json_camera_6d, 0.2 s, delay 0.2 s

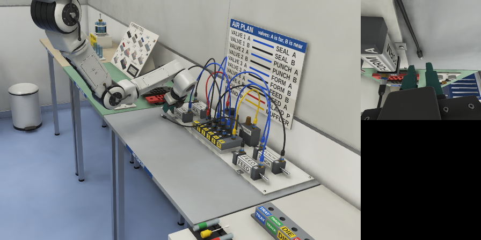R -57 -55 1774, -36 46 81, -77 34 -53, 20. Base. Camera 1615, 5 -91 -42
{"arm": {"position": [-0.057, -0.055, 1.774], "rotation": [0.522, 0.819, -0.238, -0.775, 0.339, -0.533], "gripper": 0.020}, "base": [0.000, 0.000, 0.000]}

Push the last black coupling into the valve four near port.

{"arm": {"position": [-0.067, -0.050, 1.795], "rotation": [0.517, 0.821, -0.243, -0.780, 0.336, -0.527], "gripper": 0.020}, "base": [0.000, 0.000, 0.000]}
